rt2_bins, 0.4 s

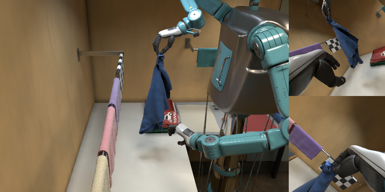R 393 -38 624, 33 2 -94, 94 5 33, 0, tips 15 42 123, 21 56 125, 4 54 123. L 322 193 307, 31 -56 -77, -59 52 -62, 37, tips 15 -21 124, 21 -73 126, 4 -73 125. Base. Camera 453 1142 986, 1 -89 -45, -100 -1 0

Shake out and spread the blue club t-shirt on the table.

0 128 127 138 130 122 168 255 128 128 128 128 128 128 128 128 128 129 125 123 92 145 153 157 128 128 128 128 128 128 128 128 128 128 128 128
